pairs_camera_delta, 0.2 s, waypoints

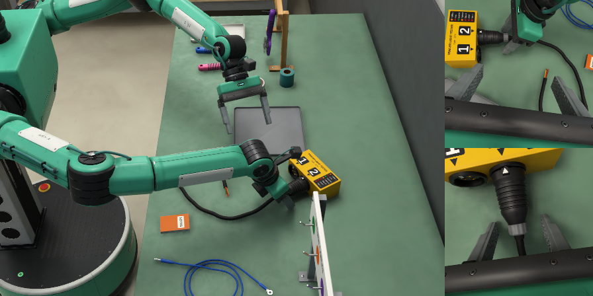R 160 128 1379, 40 50 77, 49 59 -64, 61. L 70 -62 1374, 25 97 1, -94 25 -21, 99. Camera 1075, -3 -72 -70

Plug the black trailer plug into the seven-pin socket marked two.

R: position x=-11 y=-18 z=-26 rotation rx=-0.1 ry=+0.2 rz=+0.5 | L: position x=+1 y=-1 z=+0 rotation rx=+0.1 ry=+0.2 rz=-0.1
